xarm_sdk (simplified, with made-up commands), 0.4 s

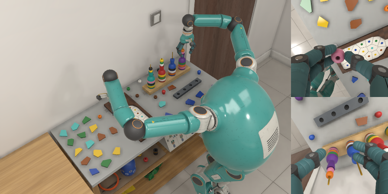R 477 -243 252, 0 0 -100, 48 88 1, 45, tips 0 -32 145, 12 30 146, -12 31 146. L 478 389 259, 0 0 -100, 79 -62 0, 13, tips 0 16 145, 12 -13 146, -12 -16 147. Base. Camera -370 1055 1434, 48 -51 -71, -76 -65 -4
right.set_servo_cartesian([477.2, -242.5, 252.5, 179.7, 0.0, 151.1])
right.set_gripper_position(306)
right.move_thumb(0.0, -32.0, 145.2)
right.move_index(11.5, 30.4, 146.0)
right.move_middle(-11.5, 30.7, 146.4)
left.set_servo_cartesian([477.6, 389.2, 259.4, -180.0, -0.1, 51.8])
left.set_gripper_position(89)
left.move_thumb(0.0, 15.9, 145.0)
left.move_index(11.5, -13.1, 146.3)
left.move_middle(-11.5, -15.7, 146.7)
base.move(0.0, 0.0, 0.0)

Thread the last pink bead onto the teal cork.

right.set_servo_cartesian([477.2, -242.3, 252.6, 179.7, 0.0, 151.1])
right.set_gripper_position(308)
right.move_thumb(0.0, -32.2, 145.2)
right.move_index(11.5, 30.5, 145.9)
right.move_middle(-11.5, 30.3, 146.3)
left.set_servo_cartesian([477.8, 389.3, 260.3, -179.9, -0.2, 51.9])
left.set_gripper_position(2)
left.move_thumb(0.0, 6.7, 141.8)
left.move_index(11.5, -8.2, 144.8)
left.move_middle(-11.5, -6.4, 143.5)
base.move(0.0, 0.0, -0.3)
